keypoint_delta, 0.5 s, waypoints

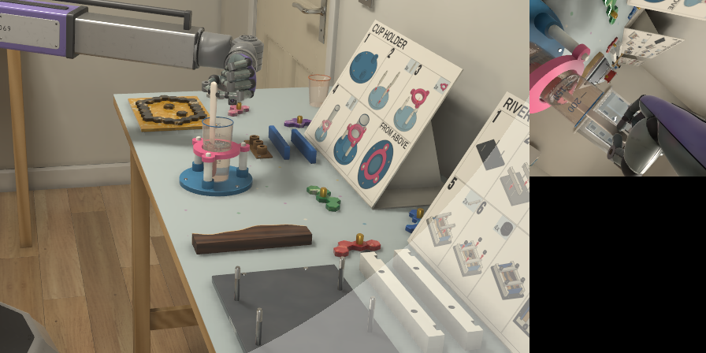R -80 470 1582, -71 2 -71, 71 0 -71, 0, tips 17 37 104, 19 58 104, 7 33 70, -8 29 64, -17 31 56. Base. Camera 659, 2 37 93, 100 -4 0

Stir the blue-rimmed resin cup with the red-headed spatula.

R512500536500501500500501500t501503497i501494496m500500500r500500499l501500501 B500500500
